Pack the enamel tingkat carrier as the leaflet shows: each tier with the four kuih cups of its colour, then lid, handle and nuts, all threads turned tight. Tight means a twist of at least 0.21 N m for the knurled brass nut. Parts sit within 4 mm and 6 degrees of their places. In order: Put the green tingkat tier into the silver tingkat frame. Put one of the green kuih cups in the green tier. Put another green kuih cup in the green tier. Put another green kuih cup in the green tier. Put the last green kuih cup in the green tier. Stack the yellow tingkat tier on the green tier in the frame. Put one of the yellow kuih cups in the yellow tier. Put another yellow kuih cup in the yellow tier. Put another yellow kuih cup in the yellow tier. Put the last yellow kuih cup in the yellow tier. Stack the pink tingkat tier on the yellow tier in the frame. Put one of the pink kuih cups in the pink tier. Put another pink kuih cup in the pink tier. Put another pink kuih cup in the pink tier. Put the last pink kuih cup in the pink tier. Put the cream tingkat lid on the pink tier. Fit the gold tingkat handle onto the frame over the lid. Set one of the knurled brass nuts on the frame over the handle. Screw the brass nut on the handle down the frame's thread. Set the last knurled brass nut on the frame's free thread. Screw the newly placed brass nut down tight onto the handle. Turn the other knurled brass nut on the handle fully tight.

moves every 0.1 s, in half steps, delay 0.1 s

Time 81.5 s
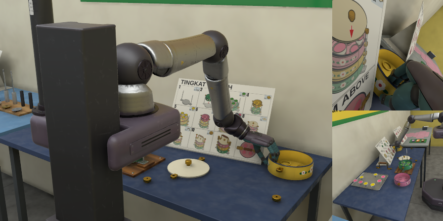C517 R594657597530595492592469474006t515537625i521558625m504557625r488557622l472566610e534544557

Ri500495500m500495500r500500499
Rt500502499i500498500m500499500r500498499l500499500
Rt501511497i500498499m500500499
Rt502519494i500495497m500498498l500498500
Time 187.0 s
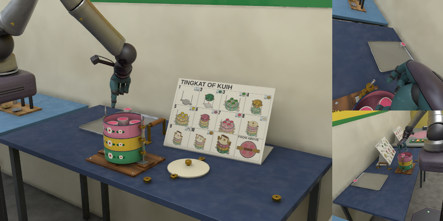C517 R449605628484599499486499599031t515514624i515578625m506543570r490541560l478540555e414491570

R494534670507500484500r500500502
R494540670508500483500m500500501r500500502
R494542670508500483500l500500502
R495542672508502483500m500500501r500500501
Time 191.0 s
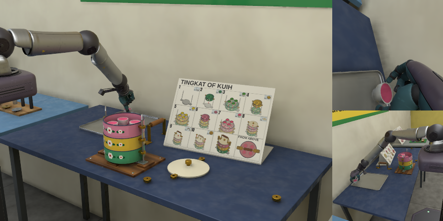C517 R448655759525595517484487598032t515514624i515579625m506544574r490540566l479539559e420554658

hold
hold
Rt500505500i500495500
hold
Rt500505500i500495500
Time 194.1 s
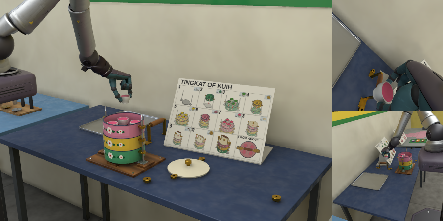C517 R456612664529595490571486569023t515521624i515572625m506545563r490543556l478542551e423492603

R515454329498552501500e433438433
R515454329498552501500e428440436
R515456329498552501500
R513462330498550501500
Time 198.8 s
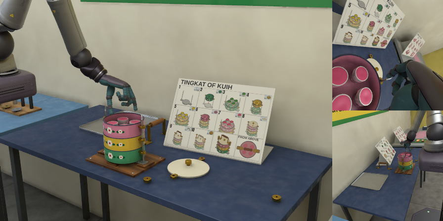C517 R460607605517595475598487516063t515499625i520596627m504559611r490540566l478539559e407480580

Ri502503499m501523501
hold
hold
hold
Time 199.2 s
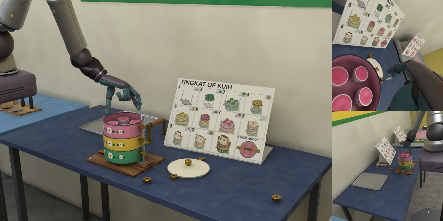C517 R460607605517595475598487516096t515488623i523604625m506604626r490540566l479539560e407480580

hold
R500484500t500516501i500488500m500488500
R502466499502502499500
R518440496503510501500t500513500i500489499m500488500
R540426492506522501500t500512500i500489500m500488500e439448538
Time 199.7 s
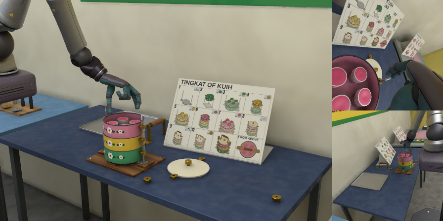C517 R460606605517595475598487516079t515501625i523593626m506596625r490540566l479539560e405479581

R582442485510542505500t500514500i500487500m500488500e477474542
R620474481516560507500t500514500i500487500m500488500e528512534
R646514474521572508500t500510500i500489500m500488500e580552524
R655544473523576507500t500502500i500495500m500490500e606582512
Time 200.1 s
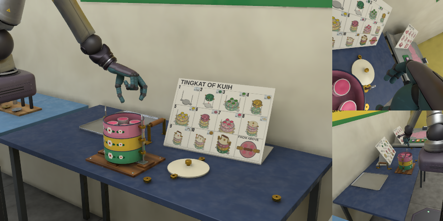C517 R471596603510597477599488496048t515517624i523579625m506582625r490540566l479539560e401474586

R653558470524578504500t500502500i500496500m500495500e614602503
R648566470522578501500t500501500i500499500m501500500e612618499
R637576470521574496500t500506499i500496500m500498499r500500498l500500498
R623586474518566496500t500501500i500499500m500498500r500499500l500499500
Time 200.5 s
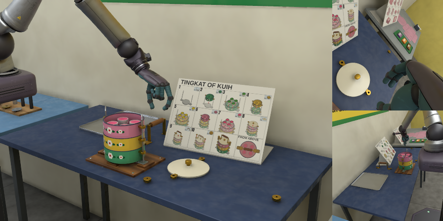C517 R496604599499599488589495454037t515521624i523572625m506573625r490540566l479539560e418488588

R599600477516554495500t500505499i500497499m500496499r500500499l500500499
R578610482511544495500t500499500i500501500m500500501r500500501l500500501
R553618486507532496500
R534618491504522495500
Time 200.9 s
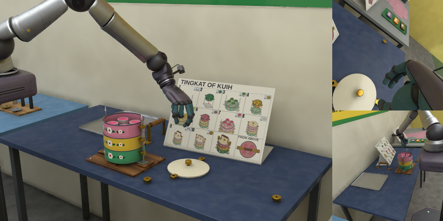C517 R514619596498600498569500427030t515525624i523569625m506570625r490540565l479539559e432510588

R516616495
R504608495
R499590498
R497568499
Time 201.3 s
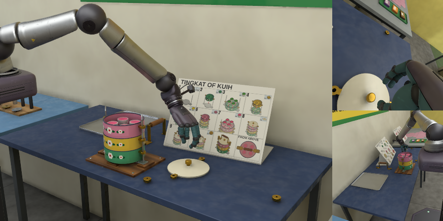C517 R519639595500600500561500421033t515523624i523571625m506571626r490540566l479539560e439527591

R497540499
hold
hold
hold
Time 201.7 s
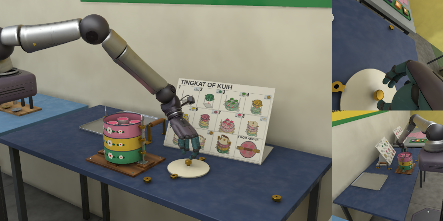C517 R519648595500600500561500421033t515523624i523571625m506571626r490540566l479539560e440534593

hold
R497514499
R497530499
R496544500
R498544501
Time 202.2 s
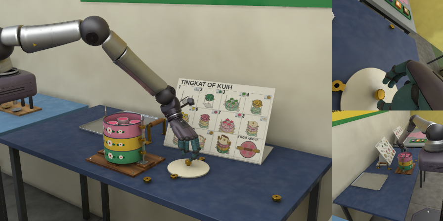C517 R519650595500600500561500421033t515523624i523571625m506571626r490540566l479539560e440536593

R496532500
hold
R497504499500500500500
hold
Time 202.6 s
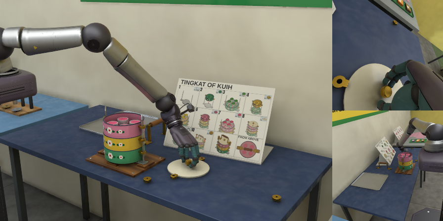C517 R519656595500600500561500421033t515523624i523571625m506571626r490540566l479539560e441541594

hold
hold
Rt500504500i500496500m500494499
hold
Ri500496500m500494499
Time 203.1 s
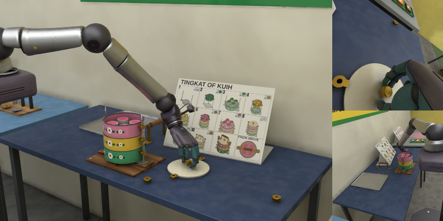C517 R519656595500600500561500421031t515524624i523570625m506570626r490540566l479539560e441541594

Rt500503500i500496500m500495500
Ri500496500
Rt500503500i500496500m500496500
Rt500503500i500496500m500501500
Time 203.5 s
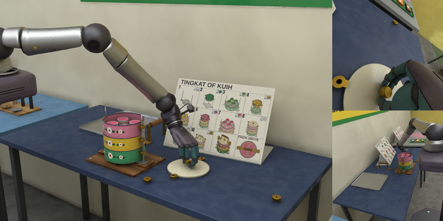C517 R519656595500600500561500421021t515528624i523564625m506563625r490540566l479539560e441541594

Rt500499500i500495500m500501500
Rt500503499i500499499m500498499
Rt501509498i499496498m500494498r500500498l500500498
Rt501510498r500500497l501500497
Rt501511498i499496499r500500497
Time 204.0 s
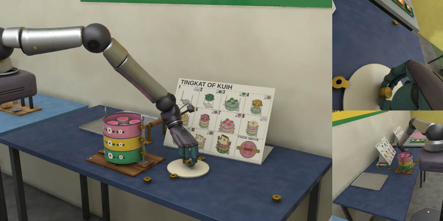C517 R519656595500600500561500421018t515529624i523562625m506562625r490540565l478539559e441541594

R497488499t501511497i500495499m500495498r500500497l501501497
R497474499t501512497i500494499m500494498r500500497
R499446498i499493498m500493498r500500497l500500498
R499412498t501512497r500500497l500500498
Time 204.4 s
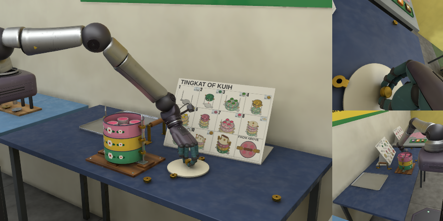C517 R519655595500600500561500421017t515530624i524562625m506562625r490540561l479540555e441540594

R497378499t501514496l500500498
R496350500t502516495i499493498m499492497r500501498l500501498
R488336503500494500500t502517495i499492498r500501498l500501498
R475330506500484500500
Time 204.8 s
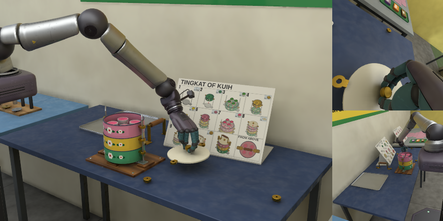C517 R519638595500600500561500421017t515530624i524561625m506562625r490540558l479540553e438527591

R454336517501468502500i499492497r500501499l500501499
R429348522500448500500t501516495
R407370531500432500500
R388394536500418500500r499501499
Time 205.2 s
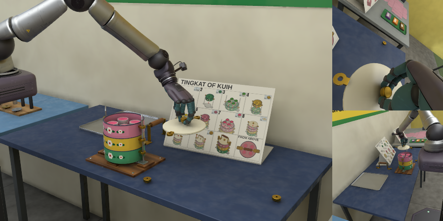C517 R514612597500600500572500431016t516530624i524561625m506561625r490541557l478542551e429504586

R379414539499412503500
R375426541499410503500
R377432540501410502500
R381438540501414502500
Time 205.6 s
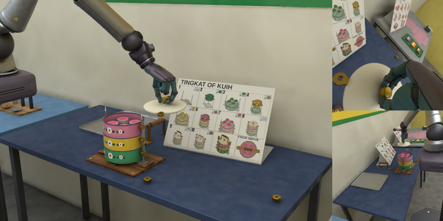C517 R496596603500600500596500470016t516530624i524561625m506561625r490542556l478542551e411484580

R385442538503418501500
R389448537501420502500
R393456535502420499500
R397486535502422499500
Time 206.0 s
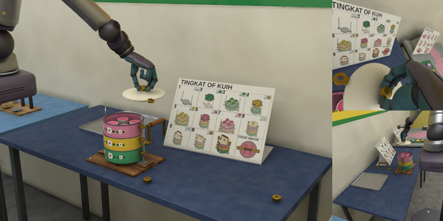C517 R477587609499600499599501517016t516530624i524561625m506561625r490542556l478542551e394474572

R405518532502426499500
R429558525502444499500
R455584518503462501500e541544470
R477586512e555512525
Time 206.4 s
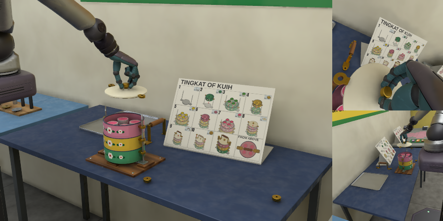C517 R461588614500600499584501554016t516530624i524561625m506561625r490542556l478542551e387482552

R488572507e554490558
R495542503e536484551
Re518488533
Re506496513
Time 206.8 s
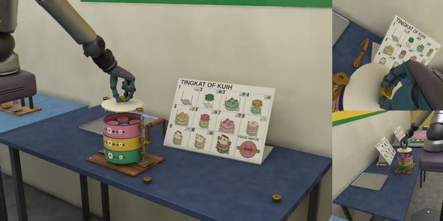C517 R459601615499600500579501561016t516530624i524561625m506561625r490542556l478542551e395482558

Re500498504
Re500500500
Re500500500
Re500500500
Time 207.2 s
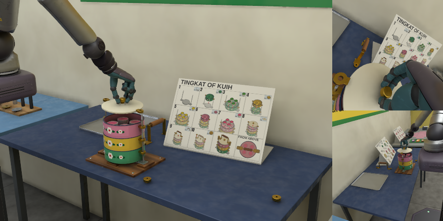C517 R458601615499600500579501561016t516530624i524561625m506561625r490542556l478542551e396482559

Re500500500
Re500500500
R498500501499498498500
R498504501496494498500
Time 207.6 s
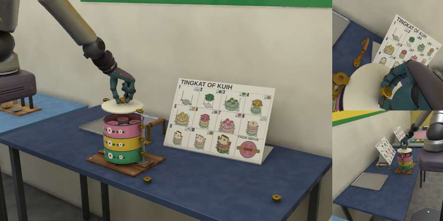C517 R459601615499600500579501561016t516530624i524561625m506561625r490542556l478542551e396482559

R497512502493492497500
R497516502492490495500
R498518501492490495500
R498518501e522482571
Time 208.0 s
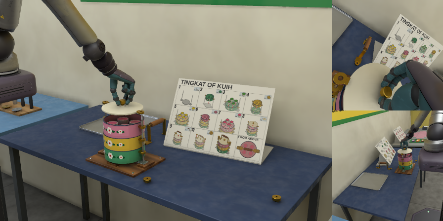C517 R458603615501600497576501565016t516530624i524561625m506561625r490542556l478542551e398480565

R499520498e523492556
R499520498e523496549
R499516498e516500534
Re510500520
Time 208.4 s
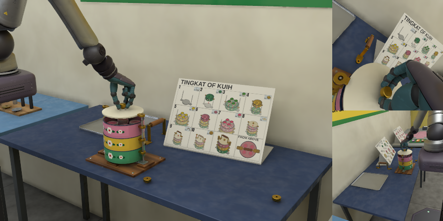C517 R459607615502600495575502566016t516530624i524561625m506561625r490542556l478542551e402477576

hold
hold
hold
R498506501
R497516502t500516495i498492498m500491496r500501500
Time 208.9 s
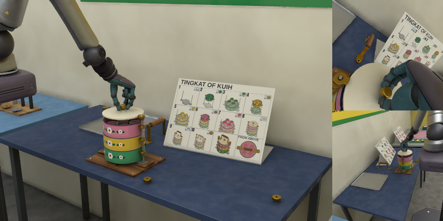C517 R459608615502600495575502566016t516530624i524561625m506561625r490542556l478542551e403478578

R497524502e524508532
R498524501e525510536
R500522500e524508535
R499518498e519508528
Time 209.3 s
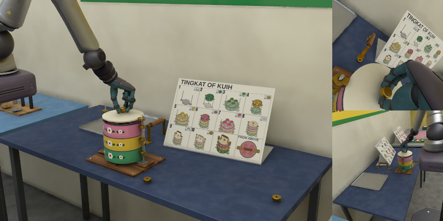C517 R458611615502600495575502566016t515530624i524561625m506561625r490543556l478542551e406479582

Re513506520
hold
R497502499
R497502499
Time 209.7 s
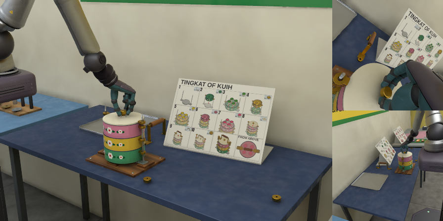C517 R459613615503600495575501566016t515530624i524561625m506561625r490543556l478542551e409480586

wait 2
Rt500508498i499496499m500496498
R497500499t500499500i500499500m500499500e501498509
R497488499t500498500i500502500m500502500e491490512
R497472499t500496500i500505500m500504500e476480507
R497446499t500493500i500510500m500510500r500499502l500499501e454466493
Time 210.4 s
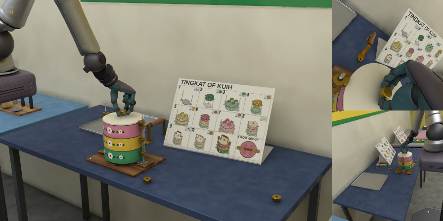C517 R459613615502600495575501566019t515528624i524562626m506562626r490543556l478542551e408479587

R497426499r500498504l500500503e435458486
R497426499t500497500i500505500m500505500r500499503l500499503
R497440499r500499506l501498506
R497462499
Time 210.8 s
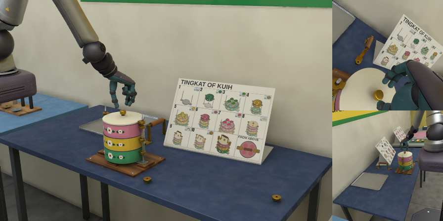C517 R459603615502600495575501566035t515522624i524572626m506572626r490541559l478541554e400473586

Rr500499505
Rr500500502l500500502
hold
Rr500500501
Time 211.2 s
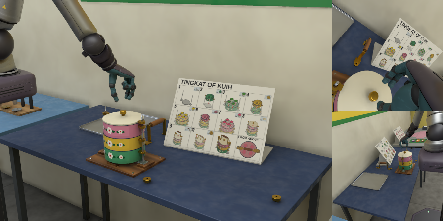C517 R458599615502600495575502566035t515522624i524572626m506572625r490540565l478539559e396471587

hold
B500495500
B500483501
B499469502
R506502494 B499462502
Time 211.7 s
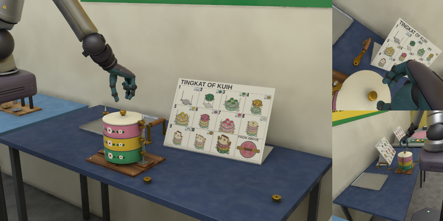C517 R460598614503600495575501566035t515522624i524572626m506572625r490540566l478539559e398471585

B499466502
B499481501
hold
hold
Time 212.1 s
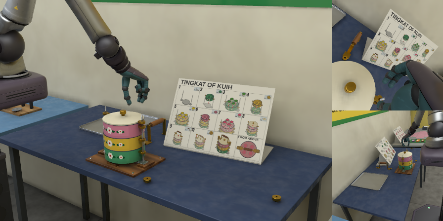C517 R472599605502600495575502567035t515522624i524572626m506572625r490540566l478539559e408471577

hold
hold
hold
hold
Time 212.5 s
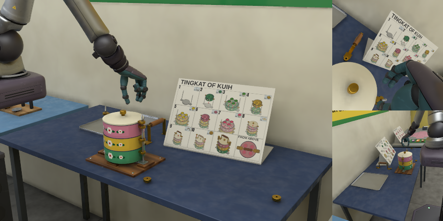C517 R470599607502600495574502567035t515522624i524572626m506572625r490540566l478539559e407471578

hold
hold
R500490507500496500500t500499500i500501500m500501500
R503484517498488501500
R509492539496472500500
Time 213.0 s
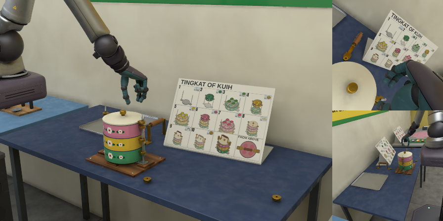C517 R470599606502600495574502567035t515522624i524572626m506572625r490540566l478539560e407471578

R514508562491454501500
R520528586488438500500
R524536605488426500500
R524542614487418498500
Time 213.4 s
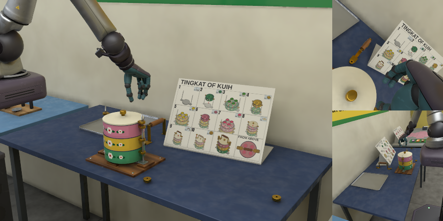C517 R472599615503600492558505581037t515521624i524573626m506573625r490540566l478539559e411472583

R525542616486414497500
R525544616487414494500
R524542617487414494500
R524544617489416493500
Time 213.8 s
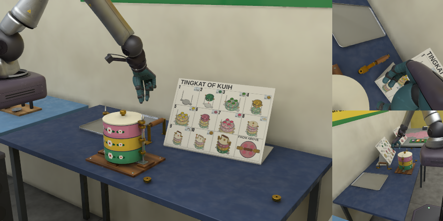C517 R477606633510599487515511598037t515521624i524573626m506573625r490540566l478539560e423480594

R523542615489414490500
R524542614491414489500e545574583
R523544612493414488500e540578581
R525548611494416487500e537586580
